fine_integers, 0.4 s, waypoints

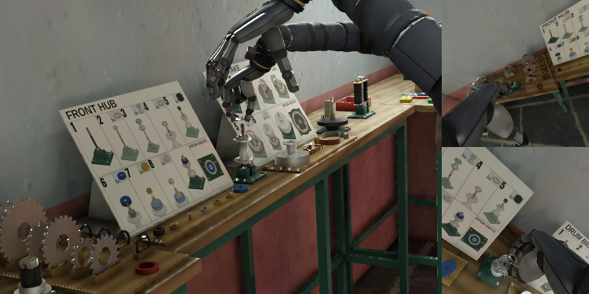R 568 -335 1018, 0 0 -100, 92 -39 0, 20, tips 15 28 124, 23 63 125, 6 62 125, -10 42 56, -22 41 51. L 464 352 1190, 0 0 -100, -100 0 0, 96, tips 15 12 123, 21 -106 124, 4 -106 125, -13 -107 122, -28 -104 102. Base. Camera 362 1483 1353, 14 -97 -22, -99 -13 -7
56759,-33489,101839,26228,17274,68,2008,1519,2764,12408,2335,6310,12547,602,6234,12523,-1005,4239,5617,-2198,4147,5079,46443,35233,119008,22214,-22207,9,9600,1508,1204,12307,2107,-10568,12423,401,-10621,12530,-1250,-10690,12154,-2810,-10437,10222,0,0,0

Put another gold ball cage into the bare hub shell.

56485,-34639,101245,26224,17269,30,533,1549,3690,12193,2253,5746,12397,594,5772,12360,-1055,4189,5674,-2152,4155,5106,46478,35285,118979,22217,-22209,6,9600,1508,1204,12307,2108,-10568,12423,401,-10621,12530,-1250,-10690,12154,-2810,-10437,10222,4,0,-2
